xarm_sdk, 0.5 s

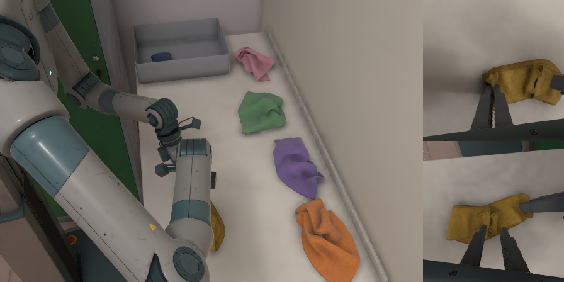R 412 -226 85, 7 16 -98, 41 89 18, 30. L 400 -117 20, 14 -35 -93, 12 -92 37, 5. Base. Camera 258 -855 1029, 20 65 -73, 95 -30 -1
right.set_servo_cartesian([412.5, -226.2, 85.1, 169.8, 0.0, 155.3])
right.set_gripper_position(199)
left.set_servo_cartesian([399.5, -117.2, 20.1, 158.3, -4.8, 9.2])
left.set_gripper_position(34)
base.move(0.0, 0.0, 0.0)

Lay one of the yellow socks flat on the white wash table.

right.set_servo_cartesian([413.5, -235.6, 92.5, 170.3, -0.1, 155.8])
left.set_servo_cartesian([399.6, -117.1, 20.0, 158.2, -4.8, 9.2])
left.set_gripper_position(18)
base.move(0.0, -0.1, 0.0)
